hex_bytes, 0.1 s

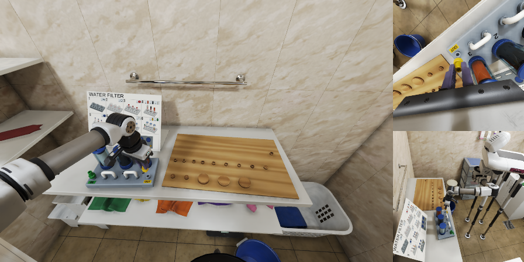R -215 492 387, 5 99 11, -91 0 41, 15. Base. Head 20 39. Camera 1432, 0 63 78, 100 0 0

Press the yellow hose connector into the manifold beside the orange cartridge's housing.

800800800800800800EB1800800800800800
